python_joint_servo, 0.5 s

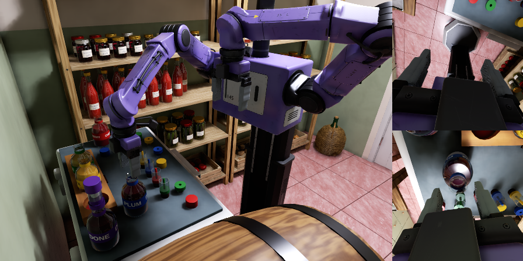R joints 127 -13 17 65 13 -72 44, 592 -50 1041, 0 0 -100, 0 -100 0, 60. L joints 155 39 65 122 -7 -103 101, 321 102 1238, 0 0 -100, 0 -100 0, 94. Torso joints 823. Base. Camera 869 583 1522, -58 -67 -47, -75 66 0
right.servo_j([2.219, -0.231, 0.300, 1.139, 0.229, -1.256, 0.769])
right.gripper.move(0.060)
left.servo_j([2.706, 0.684, 1.132, 2.130, -0.120, -1.792, 1.763])
left.gripper.move(0.094)
torso.move(0.823)
base.move(0.000, 0.000, 0.000)

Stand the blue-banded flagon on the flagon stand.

right.servo_j([2.138, -0.237, 0.290, 1.139, 0.170, -1.163, 0.753])
right.gripper.move(0.048)
left.servo_j([2.707, 0.684, 1.132, 2.132, -0.120, -1.791, 1.763])
